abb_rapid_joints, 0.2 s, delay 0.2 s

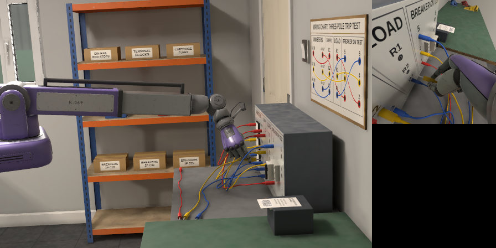R joints 7 84 228 -35 -70 123, 822 -200 930, 49 -1 -87, -34 -92 -18, 0, tips 16 39 122, 16 61 122, 7 33 70, -8 28 64, -17 31 57. Torso joints 697. Base. Camera 26 -1797 1391, 33 93 -18, 94 -34 -5
MoveAbsJ [7.3,83.7,227.6,-34.9,-69.8,122.8], vmax, fine, tool0;
g_MoveTo 0.0;
Set_thumb [15.9,38.7,122.0];
Set_index [15.9,61.1,122.0];
Set_middle [6.8,32.7,70.0];
Set_ring [-8.0,28.5,63.8];
Set_little [-17.4,30.9,56.7];
Set_torso [696.7];
Set_base [0.0,0.0,0.0];

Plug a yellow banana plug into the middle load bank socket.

MoveAbsJ [7.4,83.6,231.6,-35.0,-69.4,122.8], vmax, fine, tool0;
Set_thumb [16.9,44.7,120.0];
Set_index [16.9,55.1,121.0];
Set_middle [6.8,32.7,72.0];
Set_ring [-8.0,29.4,63.8];
Set_little [-16.4,30.9,58.7];
